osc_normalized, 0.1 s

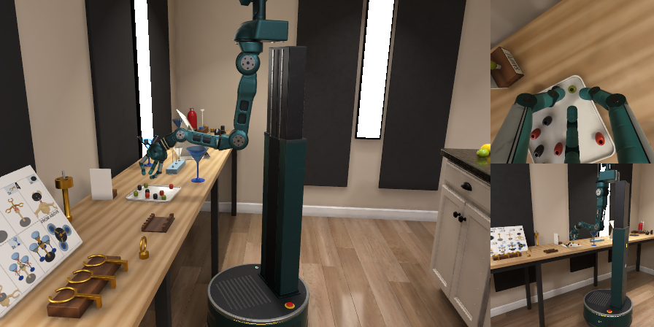R 503 -170 78, 33 -28 -90, -94 -7 -33, 27, tips 0 -22 153, 19 11 153, -19 11 153. Base. Camera 775 1612 593, -38 -89 -25, -92 39 1

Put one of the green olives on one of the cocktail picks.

[0.007, -0.008, -0.007, -0.001, -0.009, -0.026, 0.63, 0.000, 0.000, 0.000, 0.000, 0.000, 0.000, 0.000, 0.000, 0.000, 0.000, 0.000, 0.000]
